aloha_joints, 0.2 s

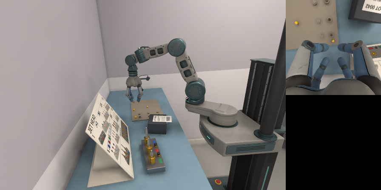R joints 42 -21 17 94 -1 70 -62, 548 -248 167, 0 1 -100, 75 66 0, 42, tips 0 -30 157, 30 0 158, 0 30 158, -31 0 157. Torso joints 594. Base. Camera 521 764 568, -2 -94 -35, -100 5 -6
[0.733, -0.367, 0.294, 1.638, -0.015, 1.216, -1.078, 0.26, 0.000, -0.030, 0.157, 0.030, 0.000, 0.158, 0.000, 0.030, 0.158, -0.031, 0.000, 0.157, 0.594, 0.000, 0.000, 0.000]

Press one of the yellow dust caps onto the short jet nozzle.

[0.775, -0.315, 0.418, 1.484, -0.007, 1.240, -1.229, 0.26, 0.000, -0.030, 0.157, 0.030, 0.000, 0.158, 0.000, 0.031, 0.157, -0.031, 0.000, 0.157, 0.594, 0.000, 0.000, 0.000]
